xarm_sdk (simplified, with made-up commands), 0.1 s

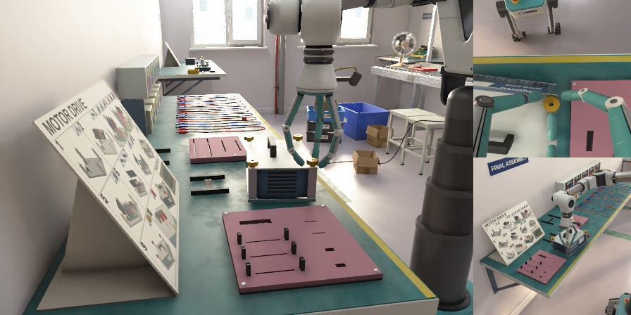R 504 86 98, 0 0 -100, 63 77 0, 34, tips 0 -24 199, 20 11 200, -21 12 200. Base. Camera 876 765 361, -27 -91 -32, -96 29 -1
arm.set_servo_cartesian([504.1, 85.6, 98.2, 179.8, -0.1, 140.6])
arm.set_gripper_position(166)
arm.move_thumb(0.0, -23.7, 199.3)
arm.move_index(20.1, 11.3, 199.6)
arm.move_middle(-20.7, 11.8, 199.6)
base.move(0.0, 0.0, 0.0)

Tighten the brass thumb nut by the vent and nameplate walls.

arm.set_servo_cartesian([504.2, 85.4, 97.4, 179.8, -0.1, 140.6])
arm.set_gripper_position(168)
arm.move_thumb(0.0, -23.7, 199.2)
arm.move_index(20.0, 11.1, 199.3)
arm.move_middle(-20.9, 11.8, 199.6)
base.move(0.0, 0.1, 0.0)
